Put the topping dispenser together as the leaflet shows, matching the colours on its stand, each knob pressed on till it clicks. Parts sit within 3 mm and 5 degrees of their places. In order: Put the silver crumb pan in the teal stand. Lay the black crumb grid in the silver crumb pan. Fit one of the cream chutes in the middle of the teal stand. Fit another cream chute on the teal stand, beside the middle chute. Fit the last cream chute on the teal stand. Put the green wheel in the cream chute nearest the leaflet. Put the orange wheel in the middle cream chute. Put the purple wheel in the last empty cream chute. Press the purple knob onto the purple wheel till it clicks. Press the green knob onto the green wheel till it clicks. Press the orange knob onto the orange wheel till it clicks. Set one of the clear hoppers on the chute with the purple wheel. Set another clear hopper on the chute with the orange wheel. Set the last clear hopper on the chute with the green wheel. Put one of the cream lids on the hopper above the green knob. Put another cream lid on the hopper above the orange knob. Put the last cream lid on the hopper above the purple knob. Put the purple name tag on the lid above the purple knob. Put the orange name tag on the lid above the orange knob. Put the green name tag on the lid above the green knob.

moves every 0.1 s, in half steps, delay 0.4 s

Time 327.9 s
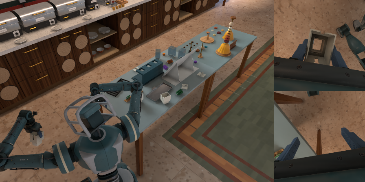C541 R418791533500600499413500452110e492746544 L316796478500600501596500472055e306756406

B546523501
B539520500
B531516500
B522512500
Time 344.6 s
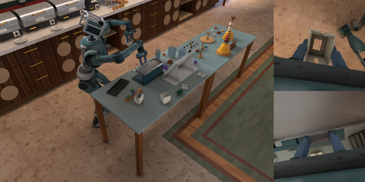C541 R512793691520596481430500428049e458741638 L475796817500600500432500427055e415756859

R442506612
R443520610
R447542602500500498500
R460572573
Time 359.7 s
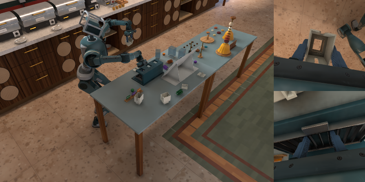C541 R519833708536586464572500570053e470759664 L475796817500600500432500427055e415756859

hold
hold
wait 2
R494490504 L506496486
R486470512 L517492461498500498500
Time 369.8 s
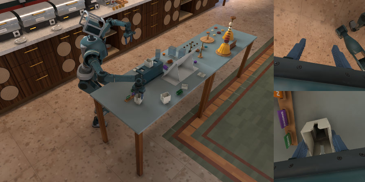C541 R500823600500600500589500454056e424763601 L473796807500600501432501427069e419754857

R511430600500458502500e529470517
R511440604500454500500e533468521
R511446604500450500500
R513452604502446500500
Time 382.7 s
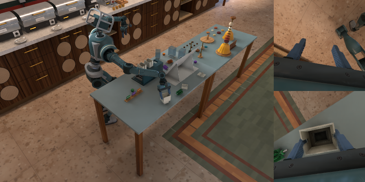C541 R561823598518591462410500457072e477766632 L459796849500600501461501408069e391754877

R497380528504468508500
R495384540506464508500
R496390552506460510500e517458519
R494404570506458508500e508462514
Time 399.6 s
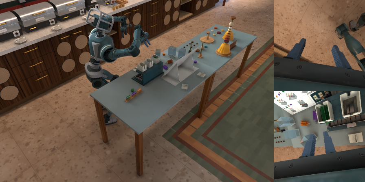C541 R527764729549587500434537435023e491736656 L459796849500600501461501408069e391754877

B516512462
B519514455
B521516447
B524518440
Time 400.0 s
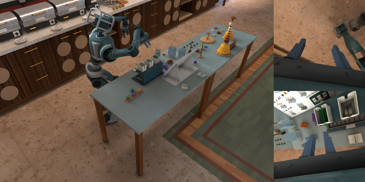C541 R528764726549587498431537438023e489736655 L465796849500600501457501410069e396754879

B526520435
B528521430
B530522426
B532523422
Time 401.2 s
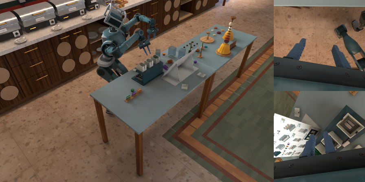C541 R525764685539587470408537488023e454736649 L545796822500600500413501450069e502754887

B527520434
B524518440
B521516446
B518514453
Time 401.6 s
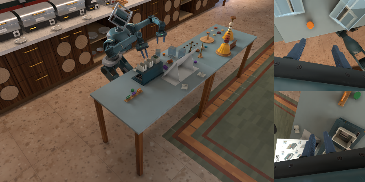C541 R518764671531587462408537510023e440736653 L569796800500600500404501472069e543754872

B516512460
B512510469
B509508478
B505505486
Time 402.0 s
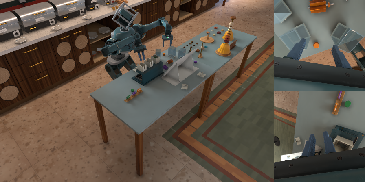C541 R510764662524587457411537526023e430736658 L583796779501600500401501489069e572754855

hold
hold
hold
hold
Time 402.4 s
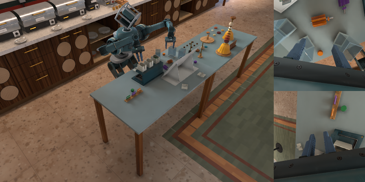C541 R506764658520587455414537534023e425736661 L589796769501600500400501498069e586754843

hold
L490518488500518500463
L481536475500536500500
L477544467500556500500
L475546467500572500500
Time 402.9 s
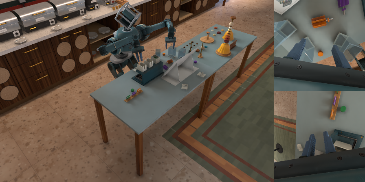C541 R505764658520587455414537534023e424736662 L589796768501600500400501499069e587754842

L475546467500578502500
L477548469500578502500e509504466
L479550469498576500500e509510470
L481552473498572500500e509518472
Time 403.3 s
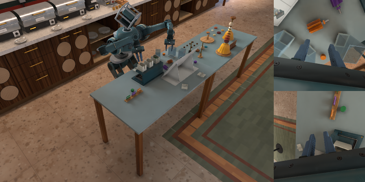C541 R505764658519587455414537534023e424736662 L586802764501600500403501524045e589755838

L485552480500552500500e507518478
L492548488500530500500e503514484
L498528494500514500500
L500508498
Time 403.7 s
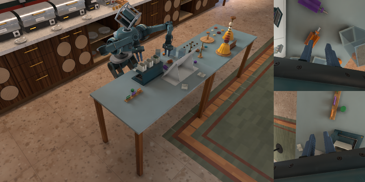C541 R505764658520587455414537534023e424736662 L581813757500600500432500573032e591758831

hold
hold
L502518500
L502536500498498500500
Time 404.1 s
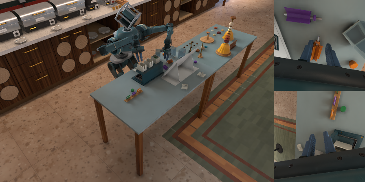C541 R505764658519587455414537535023e424736662 L579822754500600501454499589032e592761827

L500548500
L500552500
L500546500
L500534500
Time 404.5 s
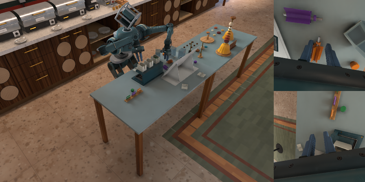C541 R505764658520587455414537534023e424736662 L579825754500600500454500589032e592761826

L500518500
L500506500
hold
hold
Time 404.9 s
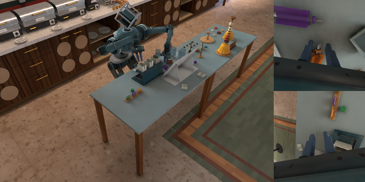C541 R505764658520587455414537534023e424736662 L579835754500600500454500589032e593766826

L500500500500500500468
hold
hold
hold
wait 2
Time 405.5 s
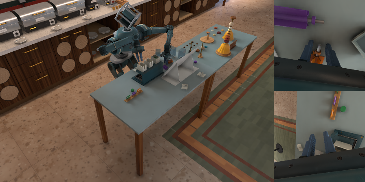C541 R505764658520587455414537534023e424736662 L579837754500600500454500589030e593767826

L500484500500502500500
L500458500
L500428498500508500500e498466504
L496402498500516500500
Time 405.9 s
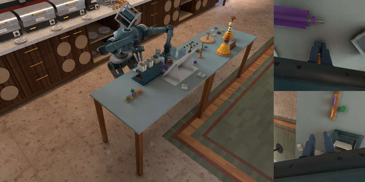C541 R505764658520587455414537534023e424736662 L579837754500600500454500589006e593767826

L492386494500524500500
L486384492500530500500
L482386487500536500500
L473390481500540500500e495450470
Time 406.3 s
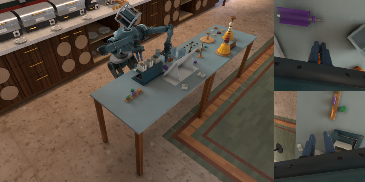C541 R505764658519587455414537534023e424736662 L579828753500600500456500590006e592763826

L463396475502540500500
L455402469502542500500
L445414460500544500500
L430430452500546500500
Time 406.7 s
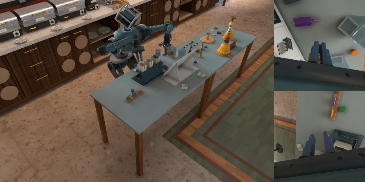C541 R505764658519587455414537534023e424736662 L576803752500600499477501597006e592754825

L420450446500544500500e479460421
L414466441500544500500e473464415
L410482437498544502500e469474409
L408494435498542502500e465482407
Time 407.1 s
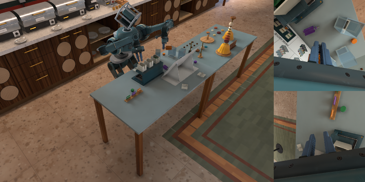C541 R505764658519587455414537534023e424736662 L566782745500600500509500600006e590744814

L406504435500538500500e459488405
L404510433500536500500e451492406
L406516435498532500500e447498412
L412526439498526500500e445506420
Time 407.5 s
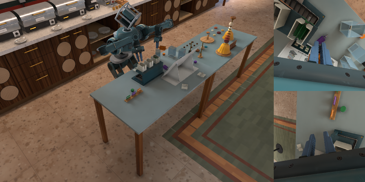C541 R505764658519587455414537534023e424736662 L548774732500600500542500591006e584736795

L430534452498518502500e456512437
L459542471500510502500
L484536487498504500500
L496518496498502500500
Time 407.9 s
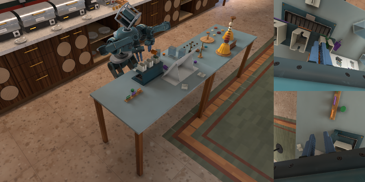C541 R505764658519587455414537534023e424736662 L527775718500600501565499576006e574734774

hold
hold
hold
L504508500
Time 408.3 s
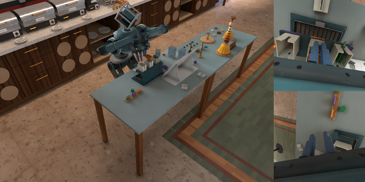C541 R505764658519587455414537534023e424736662 L517783710500600500572500570006e568737764

L506518498498498498500
L504528498
L502532500
L500536500
L500536500
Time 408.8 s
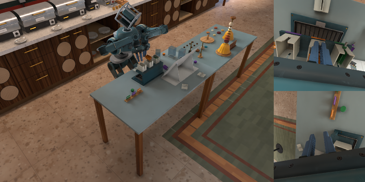C541 R505764658520587455414537534023e424736662 L517784710500600500572500569006e568738764

L500536500e504512498
L502536500e502508498
L502532500e504514498
L500528500e504514498
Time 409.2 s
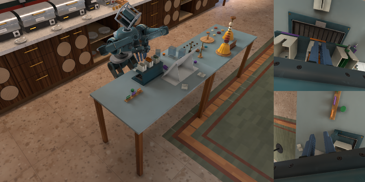C541 R505764658520587455414537534023e424736662 L518791710500600499571500570006e569741764

L500516500
hold
hold
hold
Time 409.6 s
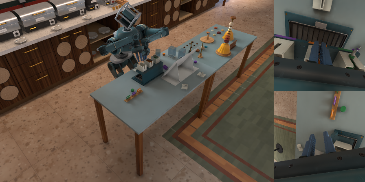C541 R505764658520587455414537534023e424736662 L518799710500600499572500570006e570744763

L500502500500500500526
hold
hold
hold
L500498500
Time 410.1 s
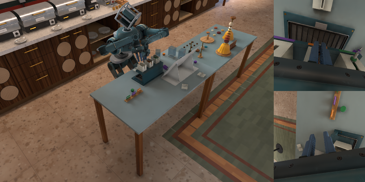C541 R505764658520587455414537534023e424736662 L518801710500600499572501570006e570745763

hold
R494510500502498502500 L500488500
R482530501506494506500 L500468500
R470550503514486514500 L502448502
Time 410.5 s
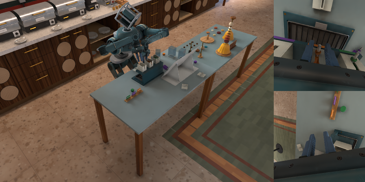C541 R505764658519587455414537534023e424736662 L518801710500600499572500570032e570745763

R460566505523476521500 L506436506
R456574505529468525500 L529438519500502500500
R454572505533464527500 L561450542500504500500e538480559
R456568507533464525500 L588464561502506500500e555492582
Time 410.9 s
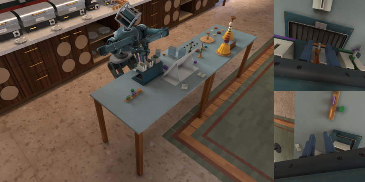C541 R504767658519588457412535533023e423737661 L518798710500600499572501570032e570744764

R456566507531468519500 L602478569502508500500e561506596
R460560505524476513500 L604494571500510500500e557518600
R470548503516484507500 L604508571500510500500e551528602
R482530503508490506500 L602526571502510500500e543538599
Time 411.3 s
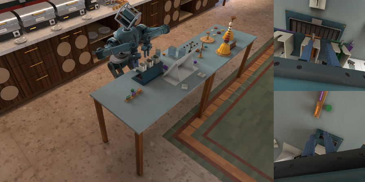C541 R494782659509597479402513518023e416746660 L524785715500600499572501569032e574739771

R492512500 L594550565502510500500e533544593
R498502498500500500500 L580578554502510500500
L561598540502510500500
L541610529500508498500
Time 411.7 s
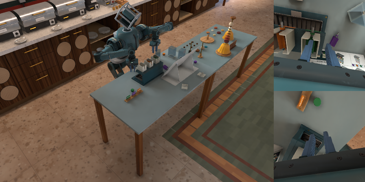C541 R486795660501600499400501500023e411752660 L547783730500600499577501564032e586742793

L525616517500506498500
L512604510500504500500e505544518
L504580504e502530508
L502548502500502500500e500514502
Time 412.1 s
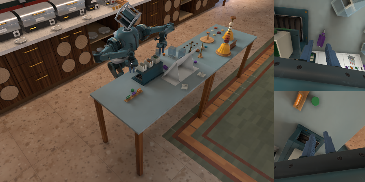C541 R485796660500600500400500498023e410753660 L564799742500600500582500558032e592754810

L500520500e500508498
hold
hold
hold
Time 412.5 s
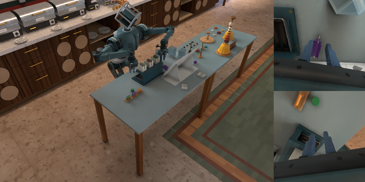C541 R485796660500600500400500498023e410752660 L568820745500600500583500555032e593764815

L500518500
L500538500
L500550500500498500500
L498552498
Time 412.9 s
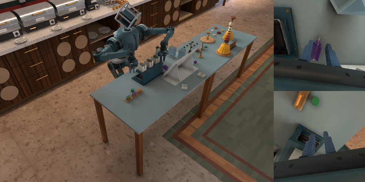C541 R485796660500600500400500498023e410753660 L568823745500600500584500554032e593765815

L498546498
L500536500
L500518500
L500506500
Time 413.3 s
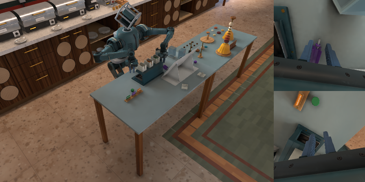C541 R485796660500600500400500498023e410753660 L568830745500600500584500555032e593768814

L500500500
hold
L500500500500500500468
L500500500
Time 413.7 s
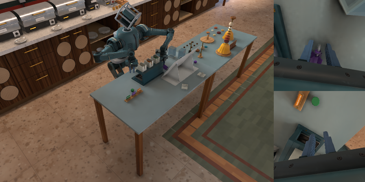C541 R485796660500600500400500498023e410753660 L567837745500600500583500555032e593772814

hold
hold
hold
hold
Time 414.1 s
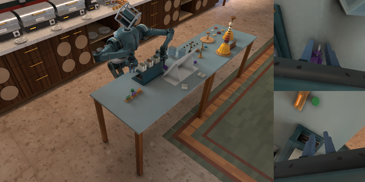C541 R485796660500600500400500498023e410753660 L567838745500600500583500555026e593772814

L500494500
L500470500
L500438500498500500500
Re502500500 L498404498496498502500e500454508
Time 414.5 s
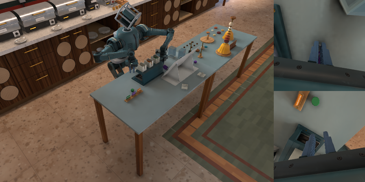C541 R485796660500600500400500498023e410753660 L567838745500600500583500555006e593772814

L494382496496496504500e500446510
L492372492496496506500e498446504
L488372490494496506500e496450498
L480372485492496508500e494450490
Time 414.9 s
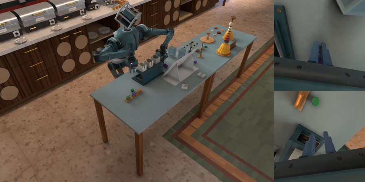C541 R485796660500600500400500498023e410753660 L567831745500600500583500555006e593769815

L471374479492494510500e491450478
L459382467492494510500e489450462
L443396456492494510500e486450448
L422430440492494510500e484460432
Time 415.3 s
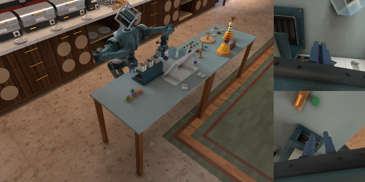C541 R485796660500600500400500498023e410753660 L566804743496600495582506558006e593758816

L406464427490494510500e479470421
R500502500 L397488421490494510500e473478415
L393496419490492512500e467480413
L393500419490492512500
